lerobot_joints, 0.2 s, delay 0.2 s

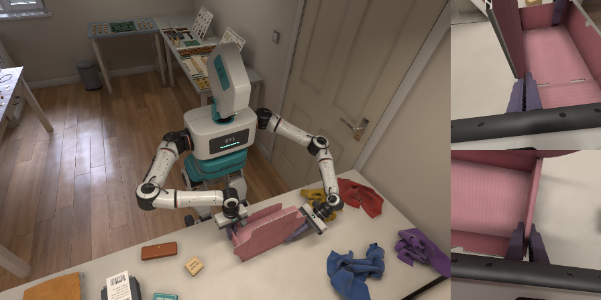R joints 95 37 -97 109 -93 82 -108, 452 -130 30, 11 1 -99, 0 -100 -1, 11. L joints 78 38 -89 66 -43 62 -80, 568 89 34, -1 -80 -60, -100 1 0, 3. Torso joints 270. Base. Camera 895 -398 1054, -65 32 -69, 43 90 2
{"right_j1.pos": 95.0, "right_j2.pos": 36.8, "right_j3.pos": -97.4, "right_j4.pos": 108.6, "right_j5.pos": -93.5, "right_j6.pos": 81.8, "right_j7.pos": -107.9, "right_grip.pos": 9, "left_j1.pos": 78.0, "left_j2.pos": 38.4, "left_j3.pos": -88.9, "left_j4.pos": 66.3, "left_j5.pos": -42.9, "left_j6.pos": 62.0, "left_j7.pos": -80.4, "left_grip.pos": 2, "t1.pos": 269.8, "forward.pos": 0.0, "left.pos": 0.0, "turn_left.pos": 0.0}

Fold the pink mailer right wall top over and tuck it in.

{"right_j1.pos": 94.8, "right_j2.pos": 36.1, "right_j3.pos": -97.9, "right_j4.pos": 108.2, "right_j5.pos": -93.6, "right_j6.pos": 82.2, "right_j7.pos": -107.7, "right_grip.pos": 4, "left_j1.pos": 77.9, "left_j2.pos": 38.5, "left_j3.pos": -88.9, "left_j4.pos": 66.2, "left_j5.pos": -43.1, "left_j6.pos": 61.6, "left_j7.pos": -80.7, "left_grip.pos": 0, "t1.pos": 269.4, "forward.pos": 0.0, "left.pos": 0.1, "turn_left.pos": 0.0}
